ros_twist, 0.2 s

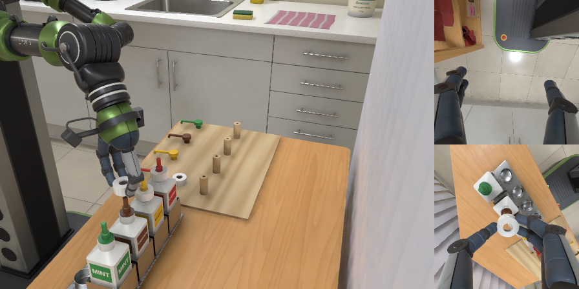R 539 -372 973, -2 2 -100, -83 55 3, 28, tips 0 -22 145, 12 23 146, -12 23 146. L 121 221 820, 0 0 -100, -100 0 0, 126, tips 0 75 145, 12 -74 147, -12 -74 147. Base. Camera 873 -877 1394, -27 82 -50, 95 32 1

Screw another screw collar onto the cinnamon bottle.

right_twist: {linear: {x: -0.001, y: -0.004, z: -0.060}, angular: {x: -0.04, y: 0.05, z: 0.00}}
right_gripper: {position: 0.013}
right_thumb: {thumb_x: 0.000, thumb_y: 0.000, thumb_z: 0.000}
right_index: {index_x: 0.000, index_y: 0.000, index_z: 0.000}
right_middle: {middle_x: 0.000, middle_y: 0.000, middle_z: 0.000}
left_twist: {linear: {x: 0.000, y: 0.000, z: 0.000}, angular: {x: 0.00, y: 0.00, z: 0.00}}
left_gripper: {position: 0.126}
left_thumb: {thumb_x: 0.000, thumb_y: 0.000, thumb_z: 0.000}
left_index: {index_x: 0.000, index_y: 0.000, index_z: 0.000}
left_middle: {middle_x: 0.000, middle_y: 0.000, middle_z: 0.000}
cmd_vel: {linear: {x: 0.000, y: 0.000}, angular: {z: 0.00}}
